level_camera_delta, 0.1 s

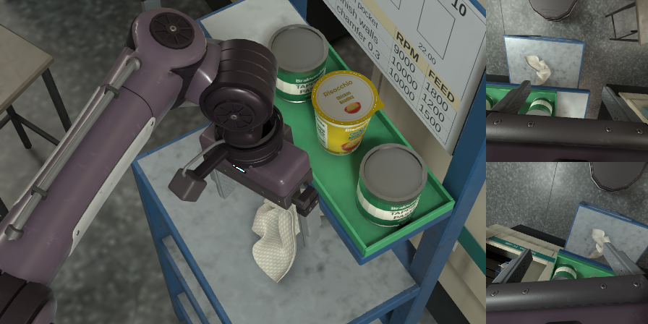R 4 815 411, 12 99 -12, -77 17 61, 110. L -165 800 721, 0 100 0, -49 0 87, 110. Camera 2206, -2 86 50, 100 3 0

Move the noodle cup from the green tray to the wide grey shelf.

R506513516488472491500 L500500500500500500500
